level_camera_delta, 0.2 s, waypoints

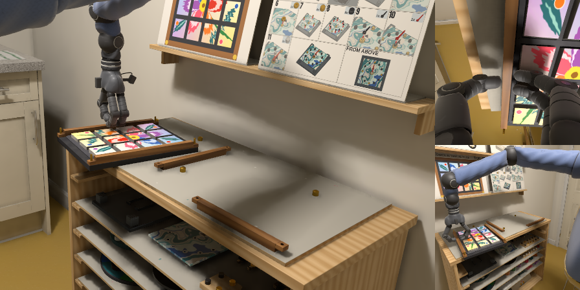R -313 448 1425, -1 100 0, 58 1 -82, 21, tips 0 -23 158, 15 21 160, -15 21 160. Base. Camera 493, 2 33 94, 100 -7 0

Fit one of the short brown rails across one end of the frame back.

R510490490500498500501t500500501i500500500m500500501 B500500500
